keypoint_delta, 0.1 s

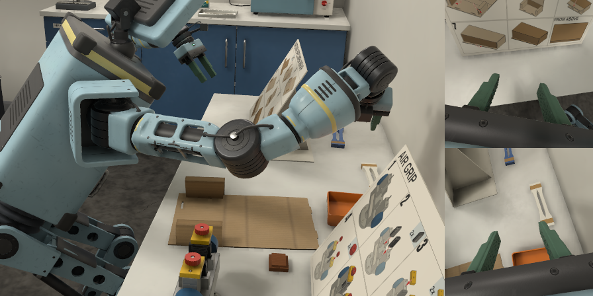R 327 440 1220, 8 78 62, 99 1 -14, 61. L -37 482 1754, 58 77 -27, -43 1 -90, 60. Base. Camera 640, 1 39 92, 100 -2 0

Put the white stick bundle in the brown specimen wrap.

R498498500501501500501500499 L498499500500501499500500500 B519500528
